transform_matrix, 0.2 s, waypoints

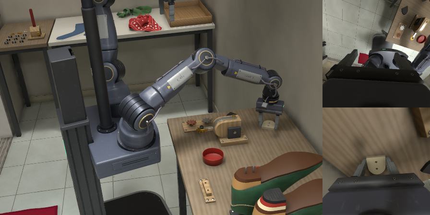R 650 -215 14, 0 0 -100, -72 70 0, 56. L 340 165 464, 0 0 -100, 0 -100 0, 110. Base. Camera -251 -1455 990, 27 82 -50, 94 -35 -7
right matrix: -0.697 -0.717 0.005 0.650 -0.717 0.697 -0.001 -0.215 -0.003 -0.004 -1.000 0.014; gripper: 0.056
left matrix: 1.000 0.000 -0.002 0.340 0.000 -1.000 0.000 0.165 -0.002 0.000 -1.000 0.464; gripper: 0.110
base: 0.000 0.000 0.000

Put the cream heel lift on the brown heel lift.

right matrix: -0.665 -0.747 0.004 0.646 -0.747 0.665 -0.001 -0.221 -0.002 -0.003 -1.000 0.042; gripper: 0.046
left matrix: 1.000 0.000 -0.001 0.340 0.000 -1.000 0.000 0.165 -0.001 0.000 -1.000 0.464
